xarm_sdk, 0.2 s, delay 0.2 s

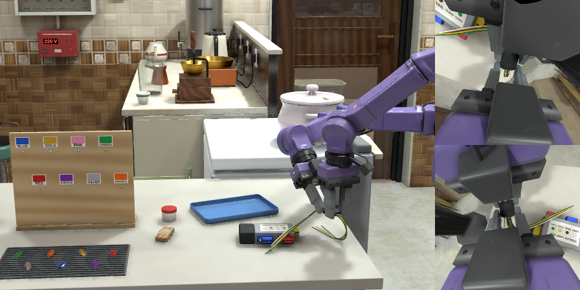R 467 169 885, -38 66 -64, 87 50 1, 32. L 446 206 883, 0 0 -100, -87 -50 0, 32. Camera 633 1769 1456, 7 -97 -25, -100 -7 0
right.set_servo_cartesian([467.3, 169.1, 885.1, 179.6, -49.9, 120.2])
right.set_gripper_position(290)
left.set_servo_cartesian([446.0, 205.5, 883.5, -179.9, 0.1, -60.0])
left.set_gripper_position(289)

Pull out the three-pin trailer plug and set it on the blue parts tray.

right.set_servo_cartesian([470.3, 164.6, 885.2, 179.6, -49.8, 121.4])
right.set_gripper_position(1)
left.set_servo_cartesian([446.2, 205.7, 883.7, -179.9, 0.1, -60.0])
left.set_gripper_position(0)
